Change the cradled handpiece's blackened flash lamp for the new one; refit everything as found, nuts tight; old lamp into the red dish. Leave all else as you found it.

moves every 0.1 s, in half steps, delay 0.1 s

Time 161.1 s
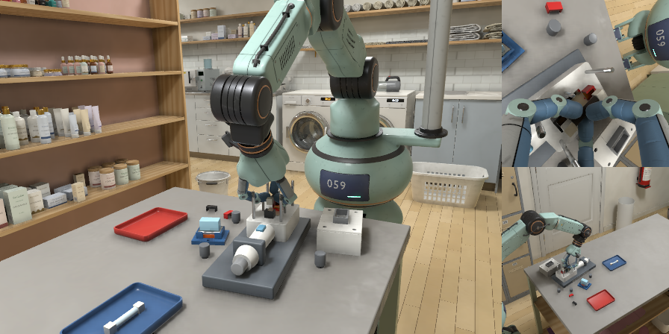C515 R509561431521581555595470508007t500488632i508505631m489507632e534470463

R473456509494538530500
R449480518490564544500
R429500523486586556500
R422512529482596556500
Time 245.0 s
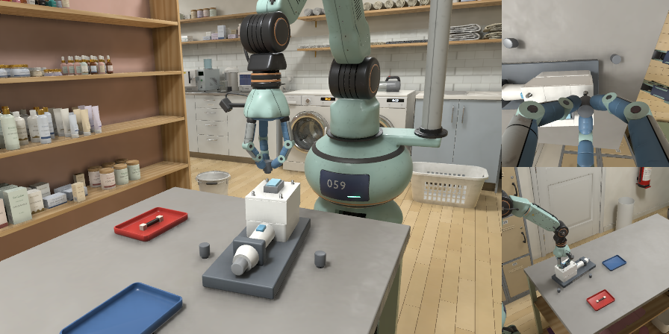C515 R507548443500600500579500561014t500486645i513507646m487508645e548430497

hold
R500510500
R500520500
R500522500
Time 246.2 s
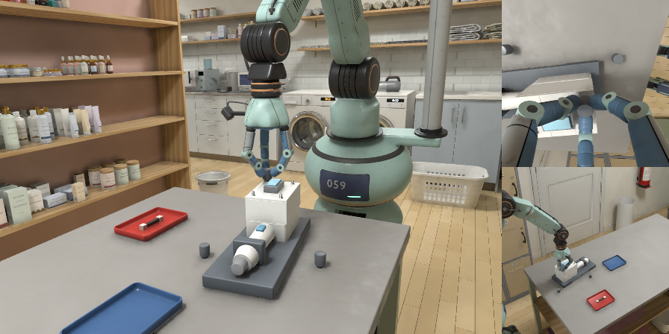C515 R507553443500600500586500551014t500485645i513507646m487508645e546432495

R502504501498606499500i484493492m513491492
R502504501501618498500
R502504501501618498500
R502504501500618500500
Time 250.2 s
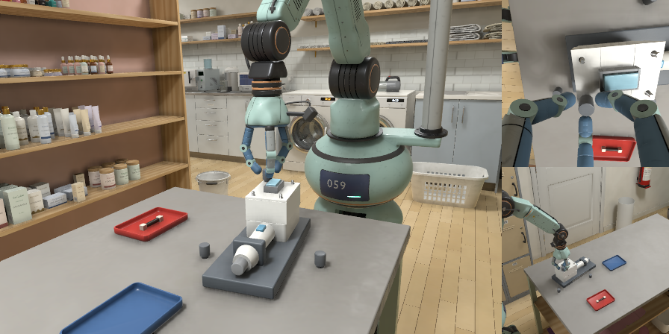C515 R507552443500600499418499443028t500478646i519511646m481511646e547431496

R500500500500384500500
R500500500500382500500
R500500500502382501500
R500500500502382501500
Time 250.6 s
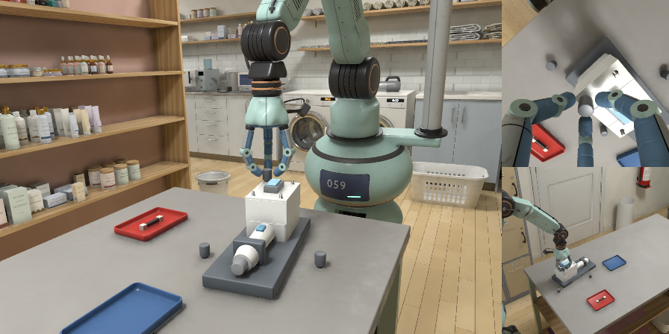C515 R507552444500600500505500400028t500478646i519511646m481511646e547431496

R500500500500384500500
R500500500500382500500
R500500500500382500500
R500500500500382500500
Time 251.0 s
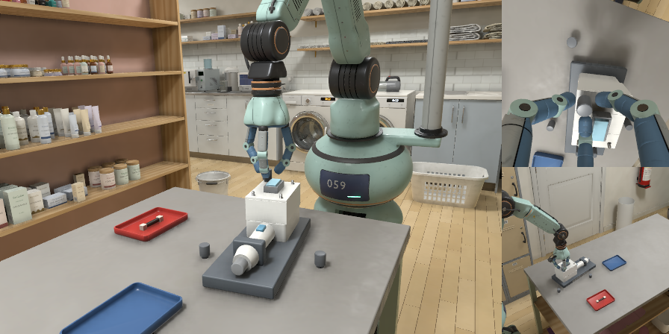C515 R507552444500600500581500441028t500478646i519511646m481511646e546431496

R500500500499384502500
R500500500499384502500
R500500500502386501500t500504500i496498500m504498500
R500502500502408501500
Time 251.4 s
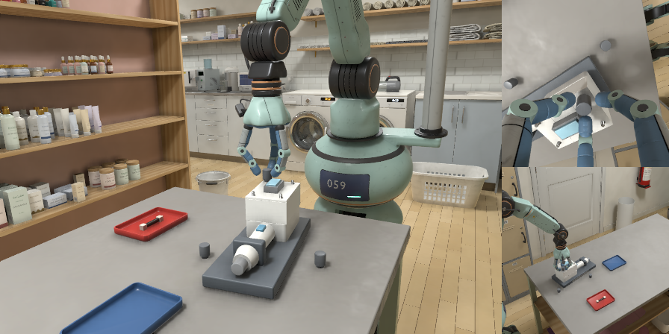C515 R507552444500600500597500524028t500478646i519511646m481511646e547431496

R500504500500434500500i496498500m504498500
R500502500500466500500t500504500i496498500m503498500
R500500500500490500500t500501500i498499499m502499499
Rt500504498i494496497m506496497
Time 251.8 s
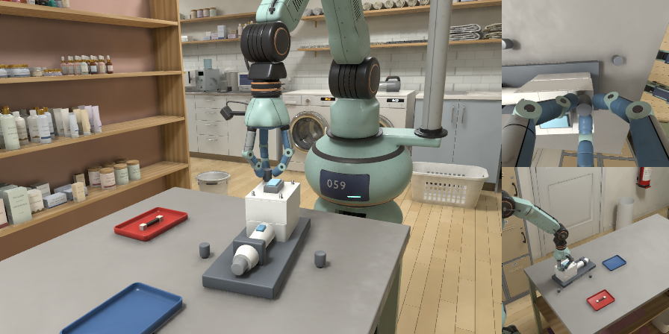C515 R507553443500600500579500561018t500482646i515509647m486509646e546432495

Rt500509495i489493493m511493493
R500500500500504500500t500508496i491495495m509494495
R500500500500524500500t500509496i491495495m510494495
R500500500500548500500t500508497
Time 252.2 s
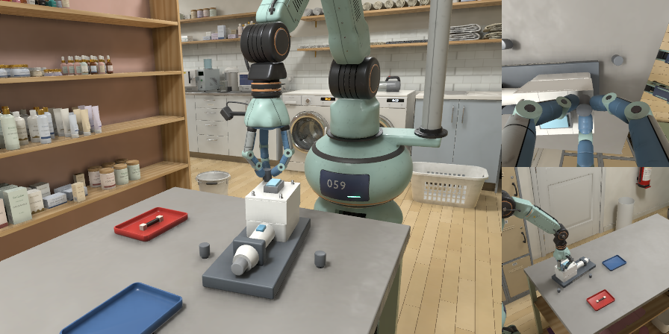C515 R507553443500600500581500558015t500483645i513507645m487508645e546432495

R500500500500580500500
R500500500500606500500m509494495
R500500500500616500500t500509496i490494495m510493494
R499500502498616499500t500510495i489493494m511492493
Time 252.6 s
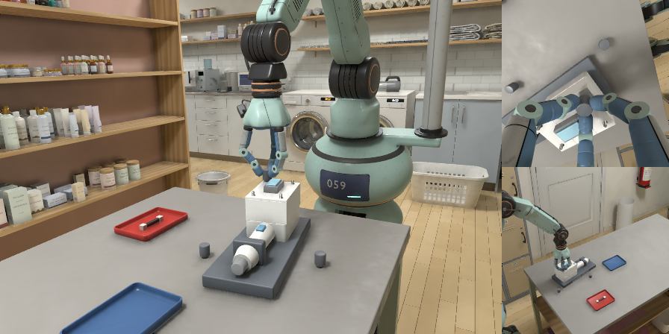C515 R507553443500600500600500508015t500483646i512507645m487508645e546432495

R501500503498618499500t500511495i487492493m513491492
R501500503500618500500
R501500503501616498500i488492493
R501500503501616498500
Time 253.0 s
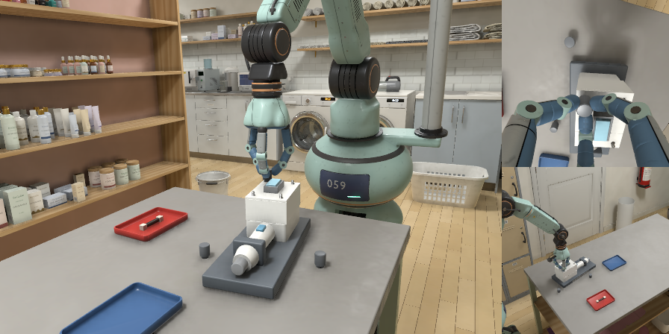C515 R507553443500600500561500421014t500484645i512508645m487508645e546432495

R501500503501618498500
R501498503500618500500
R501498503500618500500
R501500503498618499500
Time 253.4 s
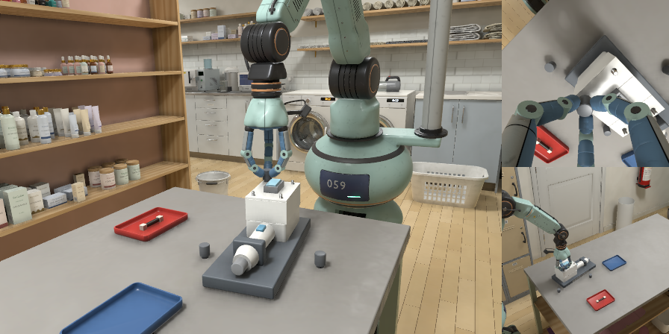C515 R507553443500600500477500403014t500484645i512508645m487508645e546432495

R503500504498618499500
R503498504501618498500
R503498504501618498500
R504500502500618500500i487490492m513489492
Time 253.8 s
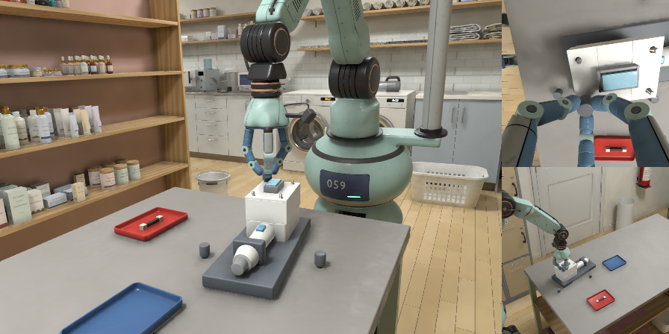C515 R507553443500600500410500457014t500485645i512508645m488509645e546432495

R504498502500618500500
R504498502498618499500
R504500502498618499500
R504498502500618500500
